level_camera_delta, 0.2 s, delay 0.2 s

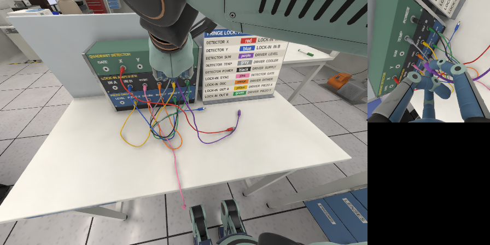R -28 166 333, -4 73 68, 5 68 -73, 19, tips 0 28 101, 11 3 144, -11 7 146. Base. Head -9 49. Camera 1276, 0 75 66, 100 0 0

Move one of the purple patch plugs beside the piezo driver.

R435524556500490501485t500500500i485500494m514497493 B500500500 E499500
